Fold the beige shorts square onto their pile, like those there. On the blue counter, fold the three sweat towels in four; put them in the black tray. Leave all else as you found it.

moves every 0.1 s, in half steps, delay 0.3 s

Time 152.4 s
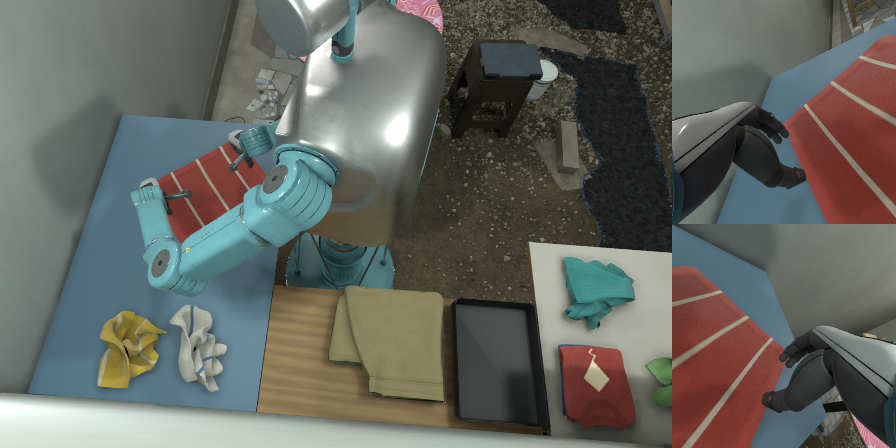C566 R435782435500600501442499581053t515513624i521581626m504581626e513734452 L380782396501600500559500419054t515488624i521419625m504419625e427703320

R502554508 L495554507498502502500
R501544504500502500500 L498546502
R500532500 L498532500
R500516500 L500516500
L500506500
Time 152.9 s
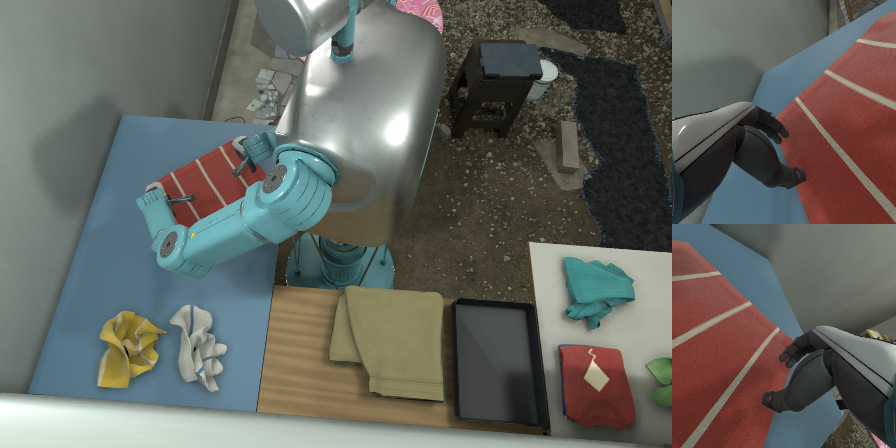C566 R435795438500600500443500582053t515513624i521581626m504581626e513734452 L378795398500600500557500418054t515488624i521419625m504419625e429707331

R500500500
hold
hold
hold
hold
L500500502
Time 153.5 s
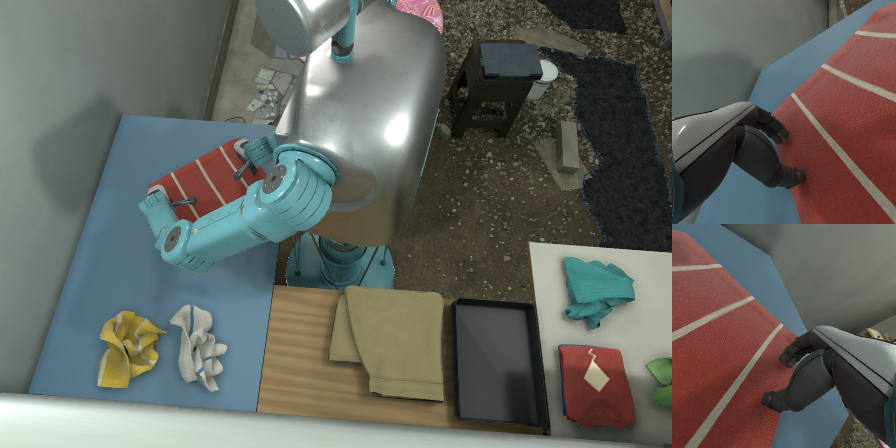C566 R435797438500600500443500582053t515513624i521581626m504581626e513734452 L378797399500600500557500418054t515488624i521419625m504419625e429708333

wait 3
R500502500
R500504500 L500504500
R500506500 L500506500
R500506500 L502506500
R500506500 L502506500
R500506500 L500508500
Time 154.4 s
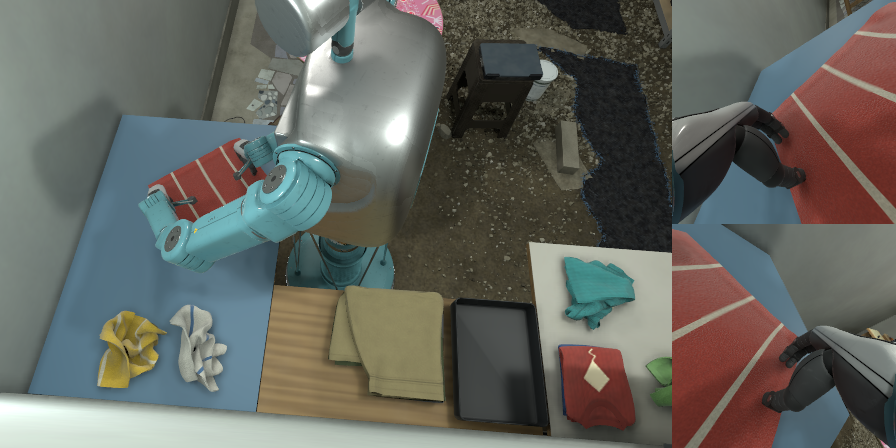C566 R435798438500600500443500582053t515513624i521581626m504581626e513734452 L378798399500600500557500418054t515488624i521419625m504419625e429708334

R500508500 L500508500
R500508500 L500506500
L500506498
Ri501500500m500501500
Lm501499500
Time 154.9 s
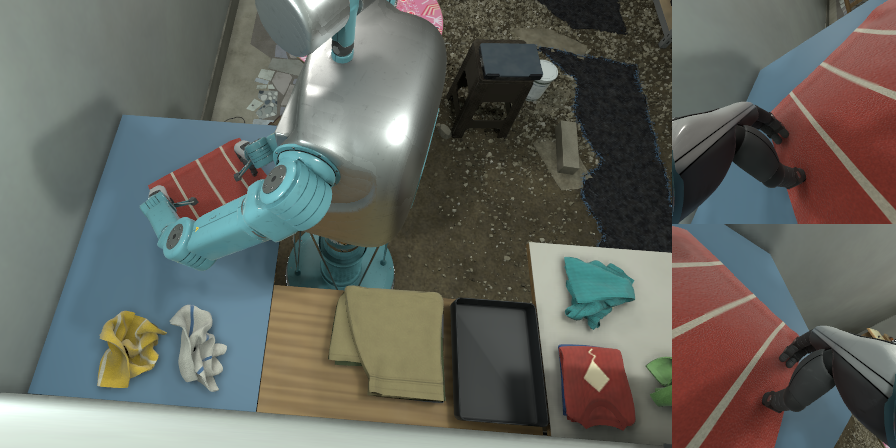C566 R435799438500600500443500582054t515512624i521581626m504581625e512734452 L378799399500600500557500418054t515488624i521419625m504419625e430709335

Lm501498500
Rm500501500 Lt501499500
Ri500500499 Li500499501m500498501
L502506500
Rt501503500i500497499m500498500 Lt500496500i500503500m500501501
Rt501505500i500495500m500496500 Lt500495500i500505499m500504500
Lt500495500i500505499m500505500
Rt500505500i500496500m500495500 L502506498t500495500i500505500
Ri500496500m500496500 Li500504500m500504500
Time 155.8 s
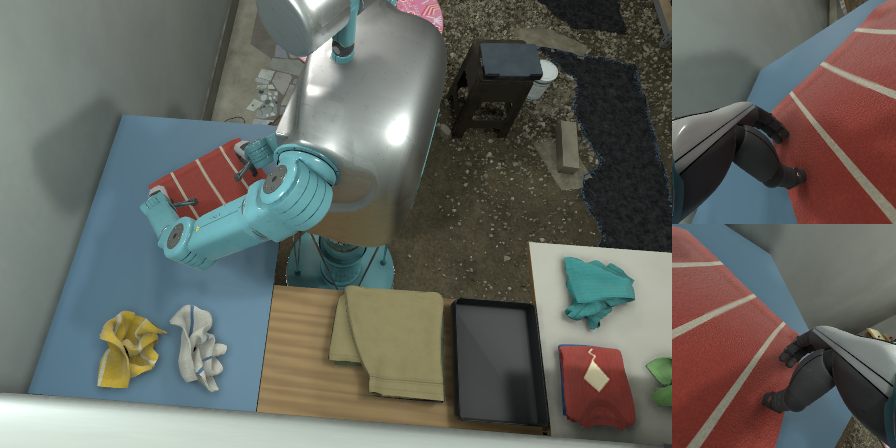C566 R435799438500600500443500582053t515513624i521580625m504581625e512734452 L378799399499600500557501418052t515487624i521420626m505420625e430709335

Rt500504500m500496500 Lt500496500i500504500m500504500
Rt500504500i500496500m500496500 Lt500496500i500504500m500504500
Rt500504500m500496500 Lt500496500i500504500m500504500
R502508502t500504500i500497500m500496500 Lt500495500i500504500m499504500
Rt500505500i500497501m500496501 Li500504500m499504501
